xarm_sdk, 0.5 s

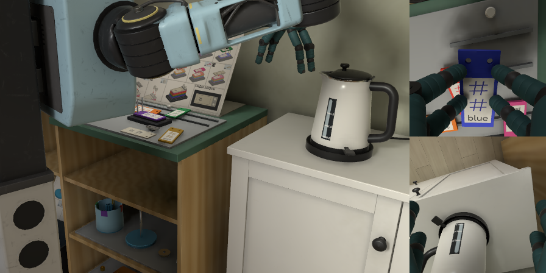R 507 -160 261, 0 0 -100, 0 100 0, 112, tips 19 -66 131, 19 66 131, -19 66 131, -19 -66 131. L 317 457 87, 1 0 -100, -7 100 0, 23, tips 19 21 130, 19 -19 130, -19 -19 130, -19 20 130. Base. Camera -339 -850 463, 61 71 -35, 76 -65 2
right.set_servo_cartesian([506.8, -160.4, 261.2, -179.9, -0.1, 180.0])
right.set_gripper_position(850)
right.move_thumb(18.6, -65.8, 131.2)
right.move_index(18.6, 65.7, 131.2)
right.move_middle(-18.6, 65.7, 131.2)
right.move_ring(-18.6, -65.7, 131.2)
left.set_servo_cartesian([317.5, 456.8, 87.3, -180.0, 0.5, -176.1])
left.set_gripper_position(177)
left.move_thumb(18.5, 20.8, 130.0)
left.move_index(18.6, -18.7, 130.2)
left.move_middle(-18.6, -19.0, 130.2)
left.move_ring(-18.6, 20.4, 130.4)
base.move(0.0, 0.0, 0.0)

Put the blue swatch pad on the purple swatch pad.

right.set_servo_cartesian([507.7, -160.2, 260.4, -180.0, -0.2, 180.0])
left.set_servo_cartesian([375.4, 368.9, 104.8, -180.4, -0.1, -227.4])
left.set_gripper_position(64)
left.move_thumb(18.5, 14.5, 128.2)
left.move_index(18.6, -7.7, 126.2)
left.move_middle(-18.6, -8.1, 126.3)
left.move_ring(-18.6, 8.4, 126.4)
base.move(0.0, 0.1, 0.0)
